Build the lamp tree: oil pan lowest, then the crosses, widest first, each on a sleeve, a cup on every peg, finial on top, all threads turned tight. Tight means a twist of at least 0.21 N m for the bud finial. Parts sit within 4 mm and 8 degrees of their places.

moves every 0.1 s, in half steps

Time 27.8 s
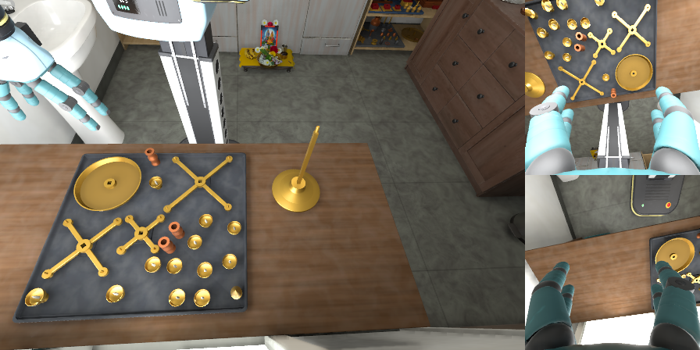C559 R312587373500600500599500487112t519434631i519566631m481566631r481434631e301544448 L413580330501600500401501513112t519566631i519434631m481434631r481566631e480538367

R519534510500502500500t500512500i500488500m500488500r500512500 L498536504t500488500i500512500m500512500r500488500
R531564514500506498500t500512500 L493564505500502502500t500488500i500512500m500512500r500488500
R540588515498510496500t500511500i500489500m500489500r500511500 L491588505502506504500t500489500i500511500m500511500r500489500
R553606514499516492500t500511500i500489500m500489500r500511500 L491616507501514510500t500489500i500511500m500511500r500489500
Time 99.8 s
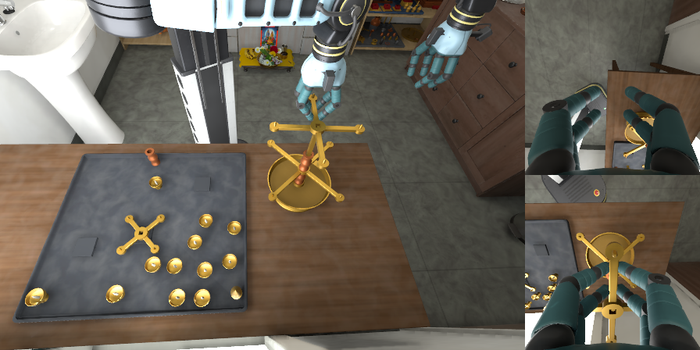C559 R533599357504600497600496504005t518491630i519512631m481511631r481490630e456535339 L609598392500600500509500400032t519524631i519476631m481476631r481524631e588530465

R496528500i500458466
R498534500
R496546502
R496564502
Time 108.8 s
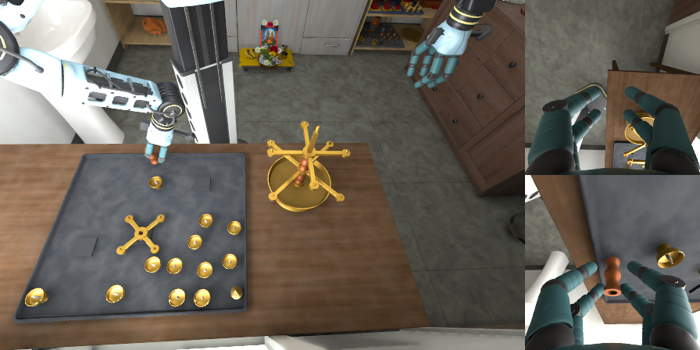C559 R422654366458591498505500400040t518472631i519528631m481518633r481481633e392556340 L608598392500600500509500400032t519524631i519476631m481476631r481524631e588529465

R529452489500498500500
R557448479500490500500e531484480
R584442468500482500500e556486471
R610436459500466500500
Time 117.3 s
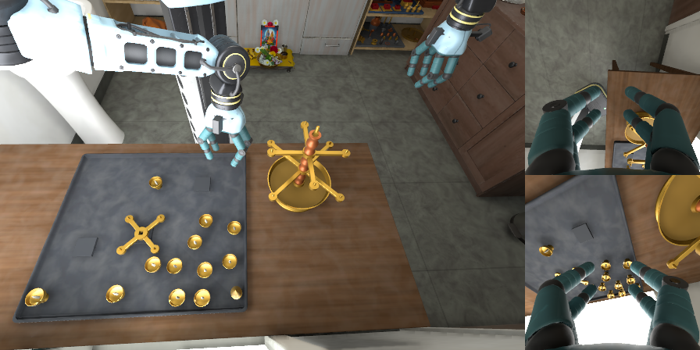C559 R478622338492597477595500469047t518469631i519532631m481531631r481469631e414540330 L609598392500600500509500400032t519524631i519476631m481476631r481524631e588529465

R364578411519534492500
R362578411517534492500
R360578412517534490500e398506540
R357578416515534490500e415504540
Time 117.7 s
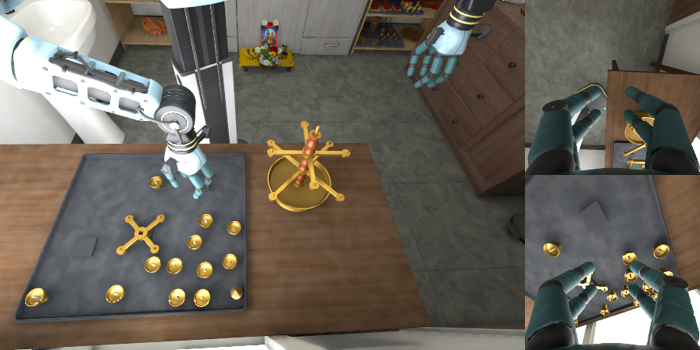C559 R457635324493599489587500451047t518469631i519532631m481531631r481469631e394542336 L608598392500600500509500400032t519524631i519476631m481476631r481524631e588529465

R357578418515534490500e431502536
R361578421513532490500
R370574428509526491500
R385568438505518493500
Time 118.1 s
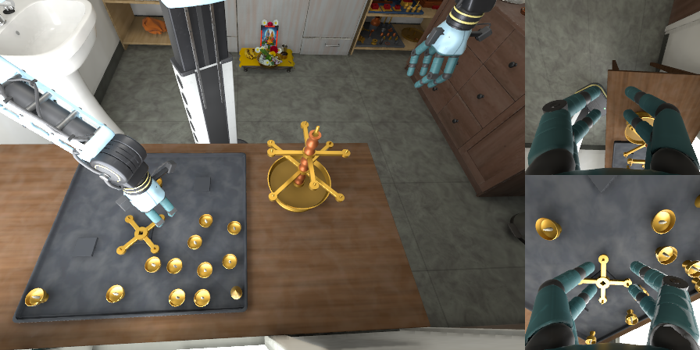C559 R435648311498600499577501437047t518469631i519532631m481531631r481469631e385543341 L608598392500600500509500400032t519524631i519476631m481476631r481524631e588529465

R411556453
R436546466500506498500
R464530482
hold
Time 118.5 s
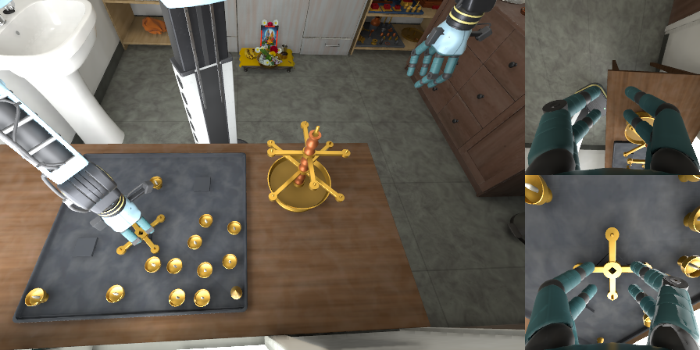C559 R423656305500600500574500433047t518469631i519532631m481531631r481469631e384546342 L608598392500600500509500400032t519524631i519476631m481476631r481524631e588529465

hold
hold
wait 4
R502498502
hold
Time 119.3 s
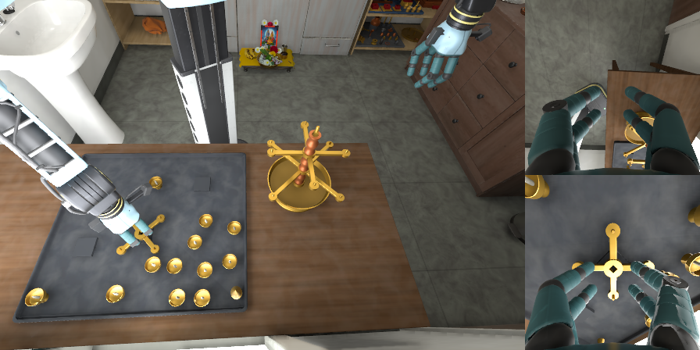C559 R422657304500600500574500433047t518469631i519532631m481531631r481469631e384547341 L608598392500600500509500400032t519524631i519476631m481476631r481524631e588529465

R502498502
hold
hold
R500516502t500505500i500495500m500495500r500505500
R500534502
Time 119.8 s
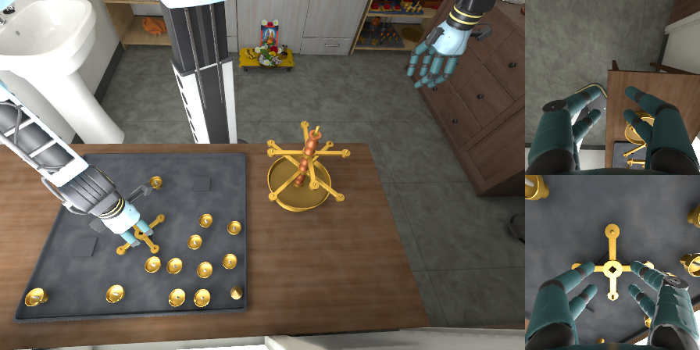C559 R423657304500600500574500433046t518469631i519531631m481531631r481469631e385547341 L608598392500600500509500400032t519524631i519476631m481476631r481524631e588529465

R502542502t500505500i500495500m500495500r500505500
R500538502t500505500i500495500m500495500r500505500
R500530502t500505500i500495500m500495500r500505500
R498522504t500505500i500495500m500495500r500505500
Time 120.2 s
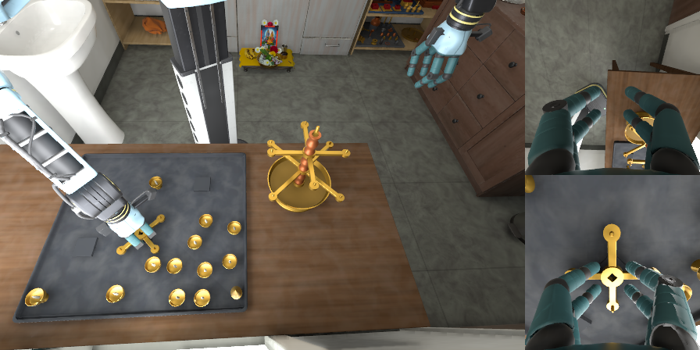C559 R423664304500600500574500433032t518477631i519525631m481524631r481476631e388550340 L608598392500600500509500400032t519524631i519476631m481476631r481524631e588529465

R500514502t500505500i500495500m500495500r500505500
Rt500505500i500495500m500495500r500505500
Rt500505500i500495500m500495500r500505500
Rt500505500i500495500m500495500r500505500
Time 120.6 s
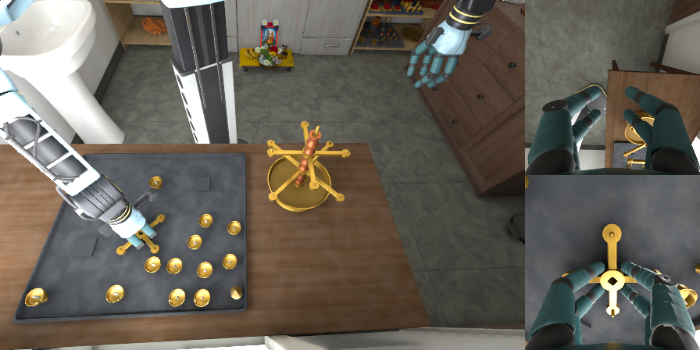C559 R423665304500600500574500433020t518483631i519519631m481519631r481481631e389551340 L608598392500600500509500400032t519524631i519476631m481476631r481524631e588529465

Rt500505500i500495500m500495500r500505500
Rt500505500i500500499m500495500r500502500
Rt500505500i500501500m500501500r500501500
Rt500510495i500482493m500483493r500518493
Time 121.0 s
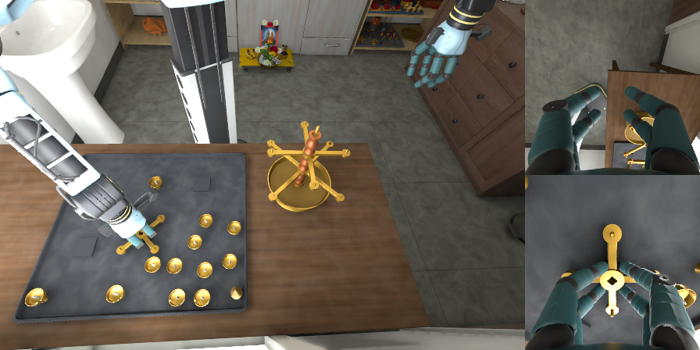C559 R423665304500600500574500433014t518487631i519518631m481517631r481482631e389551340 L609598392500600500509500400032t519524631i519476631m481476631r481524631e588529465

Rt500520488i500467482m500467481r500533481
Rt500526483i500459471m500456468r500541471
Ri500462473m500461471r500536474
R500494504m500463473
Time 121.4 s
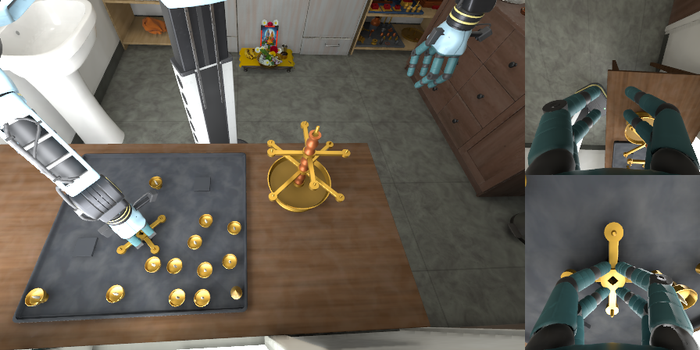C559 R423666304500600500574500433005t519491629i519511629m481511629r481489629e389552340 L608598392500600500509500400032t519524631i519476631m481476631r481524631e588529465

R500486504r500534475
R500472502t499522486i500466476m500466476r500532478
R502458502t499518491i500472483m500472483r500526485e484474502
R515440508t499520488i500468479m500468479r500530481e479466504
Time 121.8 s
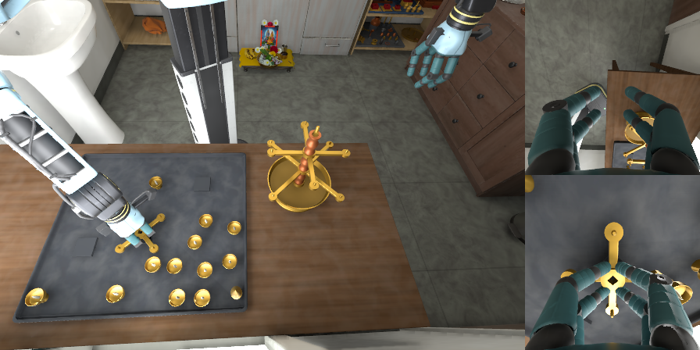C559 R423663304500600500574500433005t519491629i519511629m481511629r481489629e387550340 L608598391500600500509500400032t519524631i519476631m481476631r481524631e588529465

R533424514t499518491i500471483m500471483r500526485e479464504
R566408524t499521488i500468479m500468479r500530481e486462500
R595398534t499523486i500465475m500465475r500533477
R622392543t499524485i500463473m500463473r500535476
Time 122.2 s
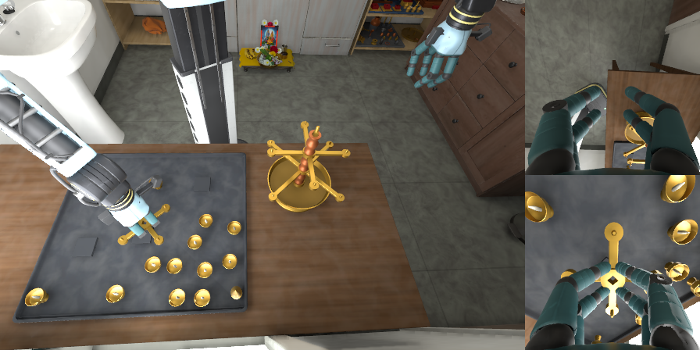C559 R431650307500600500574500433005t519491629i519511629m481511630r481489629e385544341 L608598392500600500509500400032t519524631i519476631m481476631r481524631e588529465

R635388547500502500500
R643388552
R645388554
R642388556500502500500e571474464
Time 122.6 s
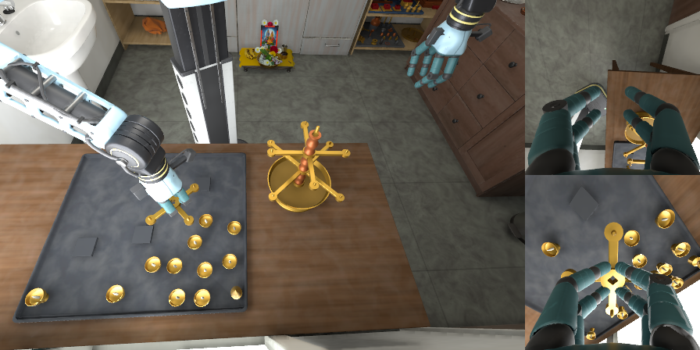C559 R453632315500600500573500432004t519491629i519511629m481511629r481489629e390540337 L608598392500600500509500400032t519524631i519476631m481476631r481524631e588529465

R640386557e583472464
R638384559e595470465
R638384561502502498500e598468470
R640386561e612466473
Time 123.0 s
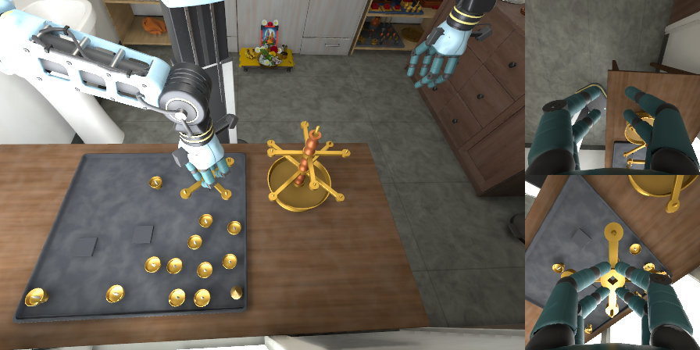C559 R476615323500600499573500431004t519491629i519511629m481511629r481489629e403536332 L609598392500600500509500400032t519524631i519476631m481476631r481524631e588529465

R642390562e625464481
R646398562500502500500e638466491 Le501504494
R652408561e645466503
R656420561e653474517 Le500506496
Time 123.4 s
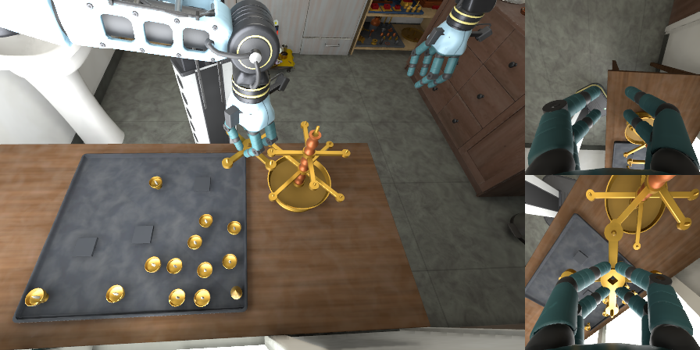C559 R499598333499600500572500430004t519491629i519511629m481511629r481489629e424530330 L609598392500600500509500400032t519524631i519476631m481476631r481524631e588529465

R658430558e655480531
R649448554e646488542
R633468548e631496550
R602490537i501463472m501464473r501534476e601502547
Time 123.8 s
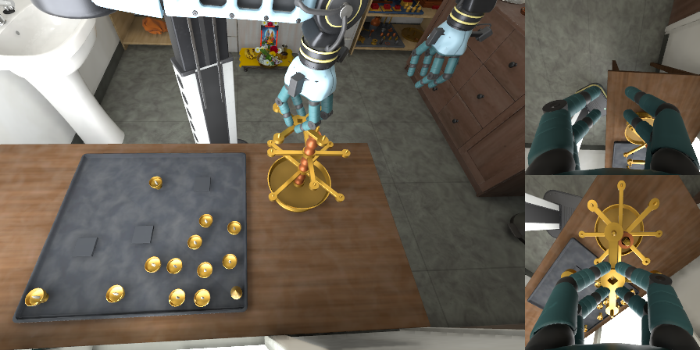C559 R524589341499600500572501430004t519491629i519511629m481511629r481489629e448527335 L609598392500600500509500400032t519524631i519476631m481476631r481524631e588529465

R570508525
R537512513
hold
R502504500
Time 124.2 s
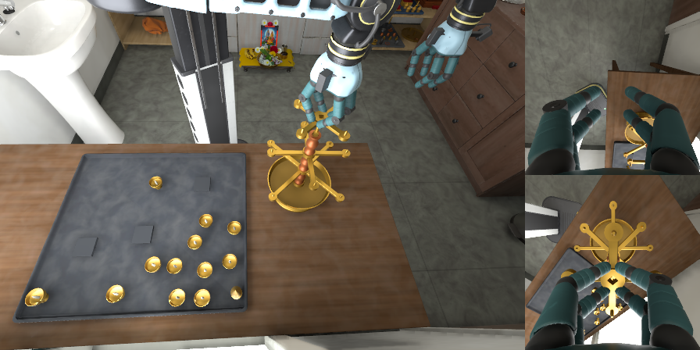C559 R533591344499600500572501430004t519491629i519511629m481511629r481489629e457528340 L609598392500600500509500400032t519524631i519476631m481476631r481524631e588529465

hold
hold
R498498502500502498500
Ri501463472m501464473r501534476
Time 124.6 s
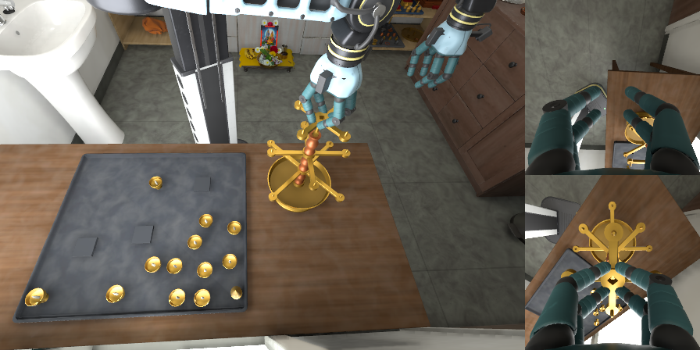C559 R534591344500600500572500430004t519491629i519511629m481511629r481489629e457529340 L609598392500600500509500400032t519524631i519476631m481476631r481524631e588529465

Rt498524485i501463471m501464472r501534476
Ri501463471m501464472r501534476
Ri501463471m501464472r501534476
Ri501463472m501464473r501534477
R494496499i501463472m501464473r501534477
R492496499i501463472m501464473r501534477
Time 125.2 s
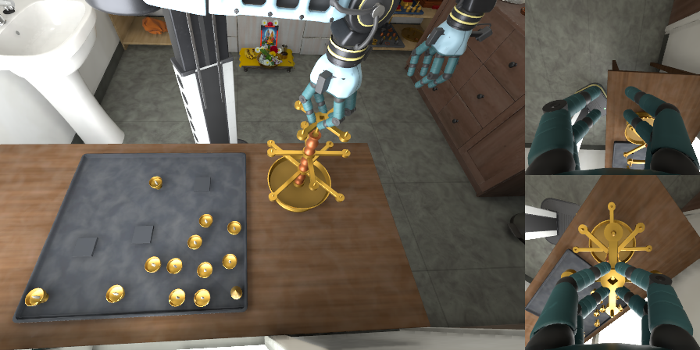C559 R534591344500600500571500430004t519490629i519511629m481511629r481489629e457529340 L609598392500600500509500400032t519524631i519476631m481476631r481524631e588529465

Ri501463472m501464473r501534477
Ri501463472m501464473r502534477
Ri501463472m501464473r502534477
Ri501463472m501464473r502534477
Ri501463472m501464473r502534477
Ri501463472m502464473r502534477
R496500502500498500500i501463472m502463473r502534477
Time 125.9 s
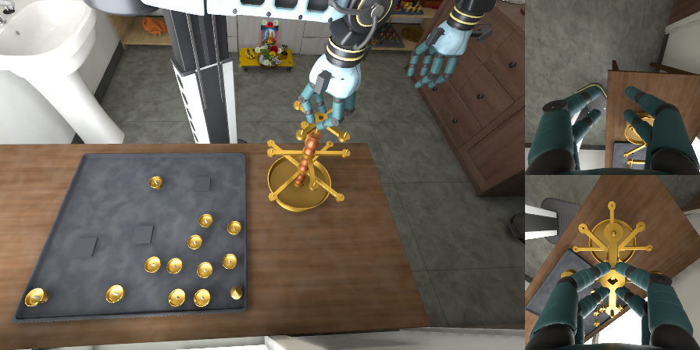C559 R533591344500600500571500430004t519490629i519511629m481511629r481489629e456529339 L609598392500600500509500400032t519524631i519476631m481476631r481524631e588529465

R494504501500496500500i501463471m502463473r502534477
R494508499502494500500i502463471m502464473r502534477
R496512500i502463471m502464473r502534477
R496514500i502463471m502464473r502534477
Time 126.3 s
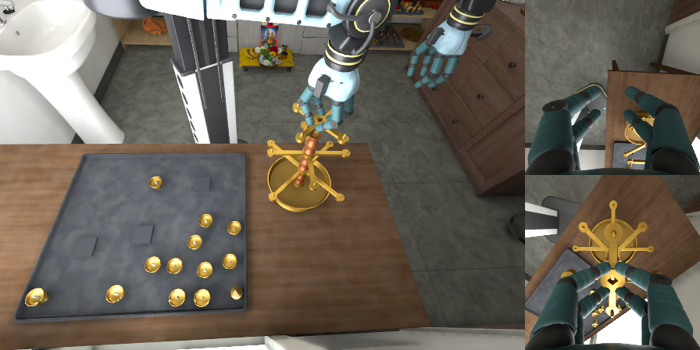C559 R533593344500600501573501432004t519490629i519511629m481511629r481489629e456529339 L609598392500600500509500400032t519524631i519476631m481476631r481524631e588529465

R496516502i502463471m502463473r502534477
R496518502i502463471m502463473r502534477
R496520502t499524486i502463471m502463473r502534477
R498522502i502463471m502464473r502534477
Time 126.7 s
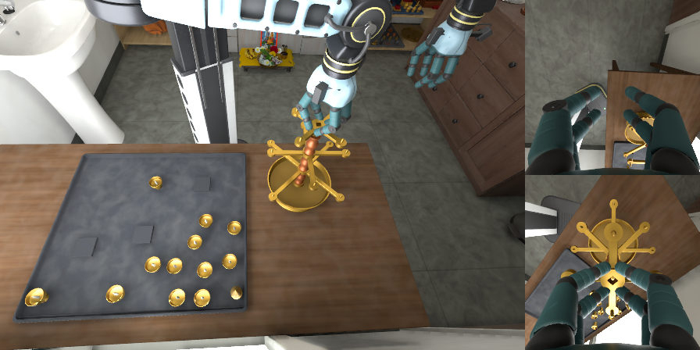C559 R533596344500600501573501432004t519490629i519511629m481511629r481489629e456531339 L609598392500600500509500400032t519524631i519476631m481476631r481524631e588529465

R496524502i502463471m502464473r502534477
R496522502t498524485i502463471m502464473r502534477
R496518502i502463471m502464473r502534477
R496514502i502463471m502464473r502534478
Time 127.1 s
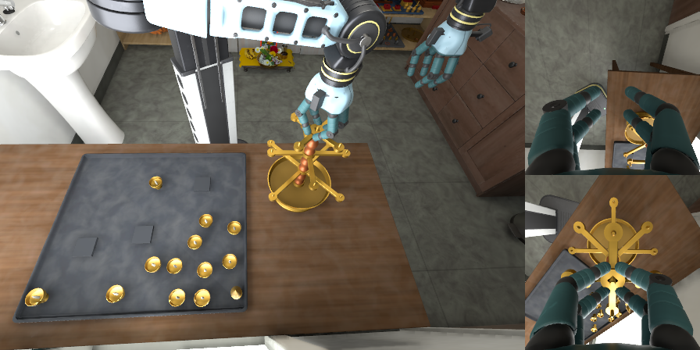C559 R533600344500600501573501432004t519490629i519511629m481511629r481489629e457533340 L609598392500600500509500400032t519524631i519476631m481476631r481524631e588529465

R496508502i502463471m502463473r502534478
Ri502463471m502463473r502534478
Ri502463471m502463473r502534477
Ri502463471m502463473r502534477
Ri502463471m502463473r502534477
Ri502463471m502463473r502534477
R496498502t499514493i501477486m501477487r501520489
Rt500501499i500498499m500498499r500502499
Rt500498500i500502500m500502500r500498500
Rt500497500i500504500m500503500r500497500
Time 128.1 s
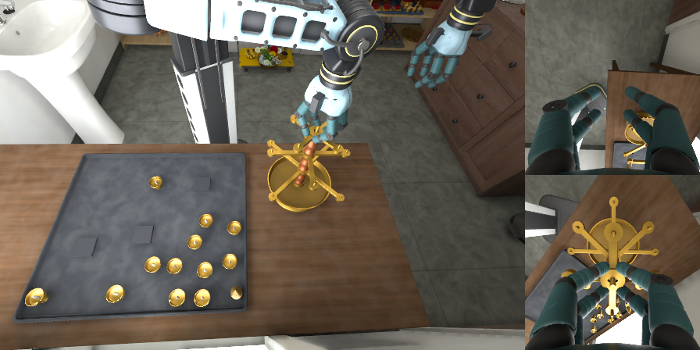C559 R533601344500600501573501432008t519489629i519513629m481513630r481487630e457534340 L609598392500600500509500400032t519524631i519476631m481476631r481524631e588529465

Rt499490500i500509500m500509500r500491500
Rt499481501i500518501m500517501r500482501
Rt499482501i500519501m500519500r500483501
Rt500491501i500509501m500510501r500491501
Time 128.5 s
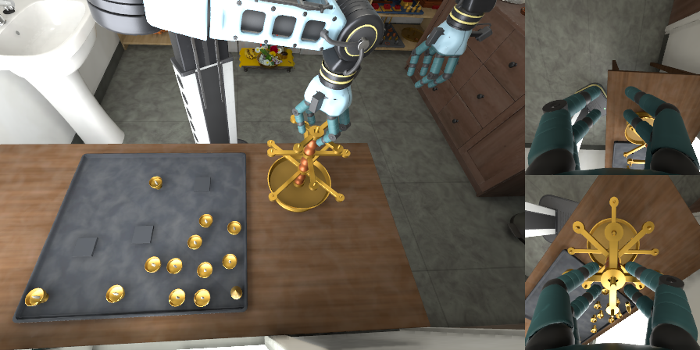C559 R533601344500600501573501432040t518472630i519528630m481527631r481473631e457534340 L609598392500600500509500400032t519524631i519476631m481476631r481524631e588529465

Rt500499501i500502501m500502501
Rm500498500
R496496500
R496492500i500499500m500499500
R498482500
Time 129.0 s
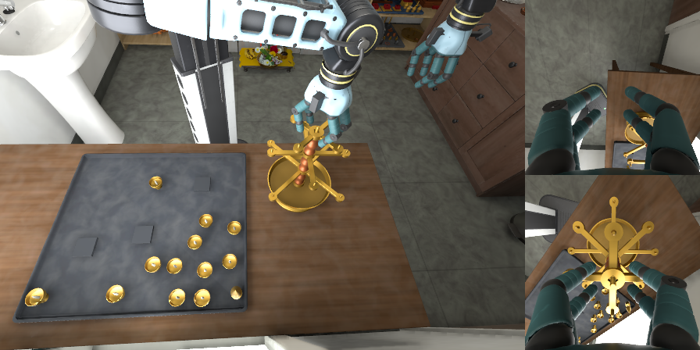C559 R533601344500600501573501432043t518471631i519530631m481529631r481470631e457534340 L609598392500600500509500400032t519524631i519476631m481476631r481524631e588529465

R498470502
R492462497
R481460488
R466466468
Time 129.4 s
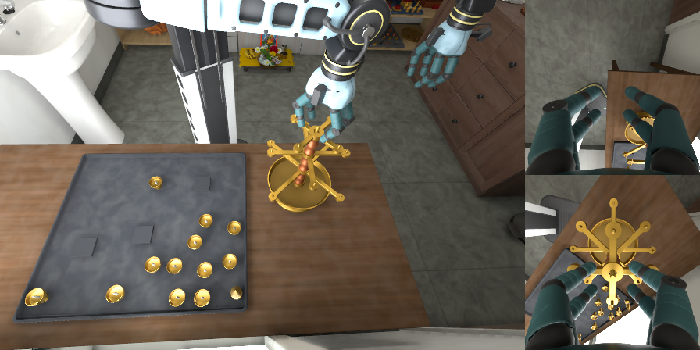C559 R532596343500600501573501432043t518471631i519530631m481529631r481470631e456532339 L609598392500600500509500400032t519524631i519476631m481476631r481524631e588529465

R442476445500504500500e449486474
R419492424500512500500e427488467
R396510407500522500500e410498463
R383532405500530500500e399510466
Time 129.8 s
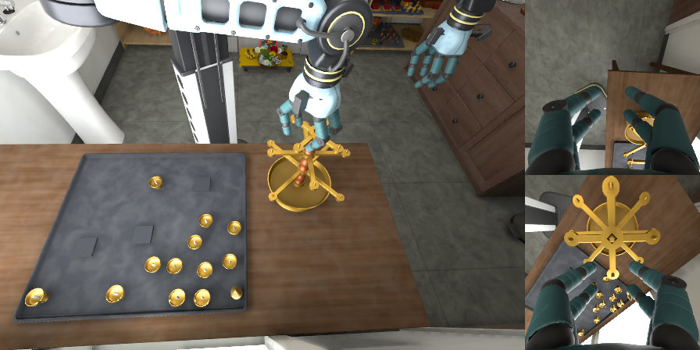C559 R522594333501600501569500428043t518471631i519530631m481529631r481470631e445530334 L609598392500600500509500400032t519524631i519476631m481476631r481524631e588529465

R376558412500536500500e395522471
R374584426500540502500e400528480
R376604441500542502500
R381614449500544502500
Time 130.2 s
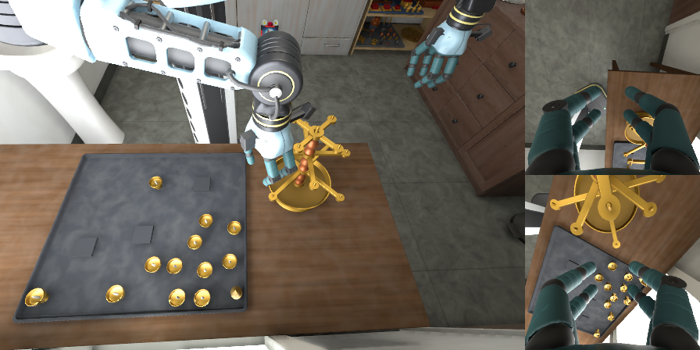C559 R503605319501600501553500415043t518471631i519530631m481529631r481470631e428534330 L609598392500600500509500400032t519524631i519476631m481476631r481524631e588530465

R383620454500544500500
R385624452500542500500
R385624450498542500500
R386624446498542502500e454546511
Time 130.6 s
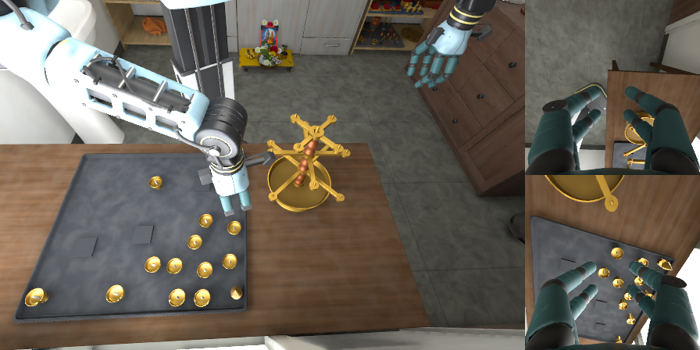C559 R485625311501600501531500405043t518471631i519530631m481529631r481470631e415542330 L609598392500600500509500400032t519524631i519476631m481476631r481524631e588530465

R388622446498542502500e464544512
R394616447498538502500e474542513
R405608452498530500500e484544512
R422594460498520500500
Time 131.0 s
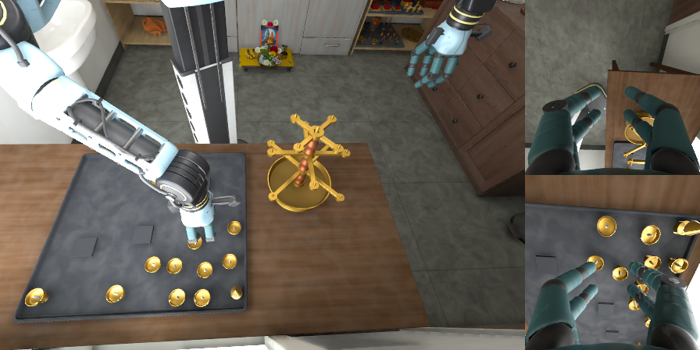C559 R468644302500600501510501401043t518471631i519530631m481529631r481470631e410548332 L609598392500600500509500400032t519524631i519476631m481476631r481524631e588529465

R441576471498512500500
R462554481
R479532489
hold
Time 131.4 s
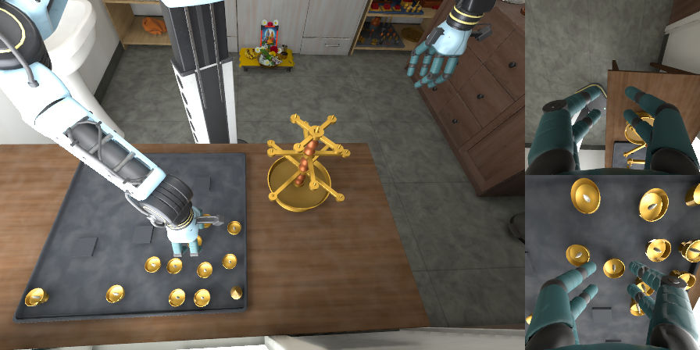C559 R460655298500600500505500400043t518471631i519530631m481529631r481470631e410553334 L608598392500600500509500400032t519524631i519476631m481476631r481524631e588529465

hold
R500500502
hold
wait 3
R502498502
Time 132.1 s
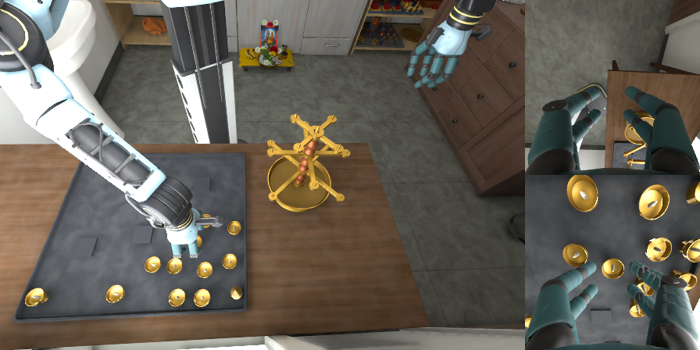C559 R460655298500600500505500400043t518471631i519530631m481529631r481470631e410554334 L609598392500600500509500400032t519524631i519476631m481476631r481524631e588529465

hold
hold
R500498502
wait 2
R500514502t500505500i500495500m500495500r500505500
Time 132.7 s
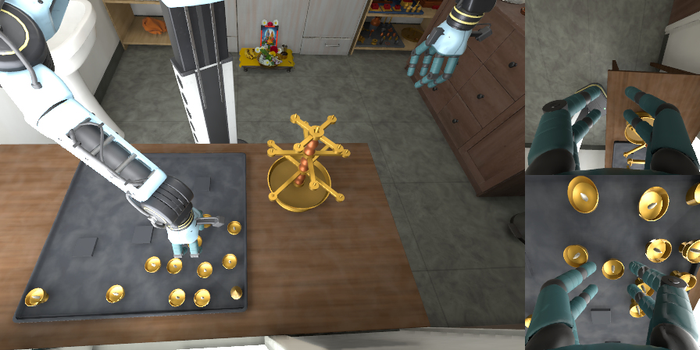C559 R461655298500600500505500400043t518471631i519530631m481529631r481470631e410554334 L609598392500600500509500400032t519524631i519476631m481476631r481524631e588529465

R500530502
R500538502t500505500i500495500m500495500r500505500
R500536502t500505500i500495500m500495500r500505500
R498530502t500505500i500495500m500495500r500505500
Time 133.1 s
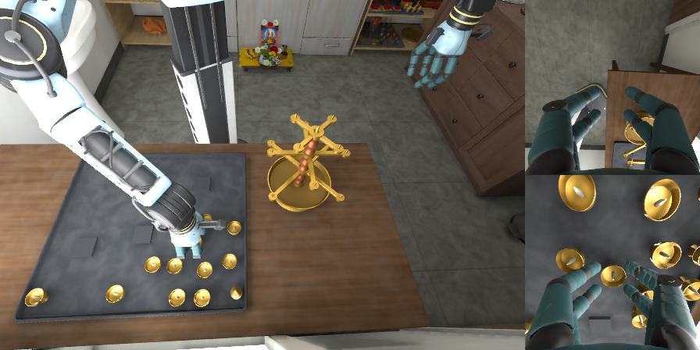C559 R461661298500600500505500400029t518478631i519523631m481523631r481476631e413557334 L609598392500600500509500400032t519524631i519476631m481476631r481524631e588529465

R498522502t500505500i500495500m500495500r500505500
Rt500505500i500495500m500495500r500505500
Rt500505500i500495500m500495500r500505500
Rt500505500i500495500m500495500r500505500
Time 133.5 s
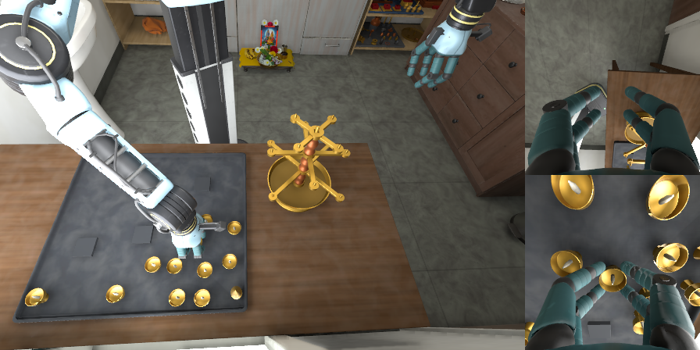C559 R461663298500600500505500400018t518484631i519518631m481518631r481482631e415559335 L609598392500600500509500400032t519524631i519476631m481476631r481524631e588529465

Rt500505500i500495500m500495500r500505500
Rt500501500i500499500m500498500r500501500
Rt500504498i500494497m500493497r500506497
Rt500507496i500488495m500488495r500511495
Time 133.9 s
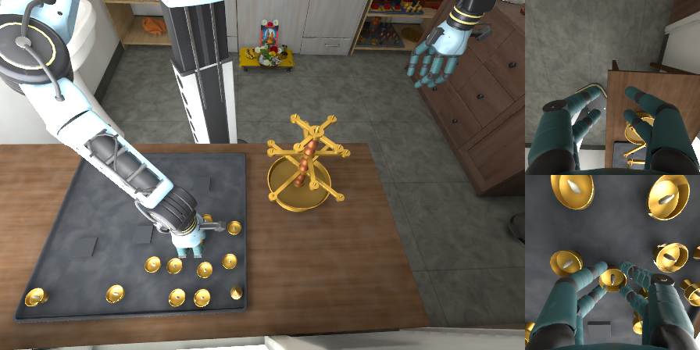C559 R461663298500600500505500400013t518486631i519515631m481515631r481484631e415559335 L609598392500600500509500400032t519524631i519476631m481476631r481524631e588529465

Rt500509496i500486494m500486494r500514494
hold
R498494502r500512496
R498486502i500489496m500489496
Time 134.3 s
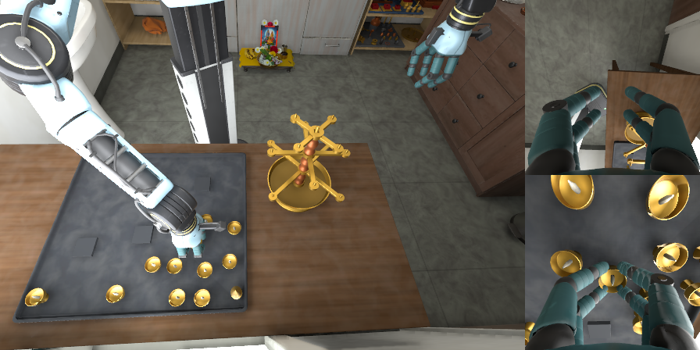C559 R461663298500600500505500400010t519488630i519514630m481513630r481486630e414559335 L609598392500600500509500400032t519524631i519476631m481476631r481524631e588529465

R498472502
R500460504
R507448509
R520436519e485462488
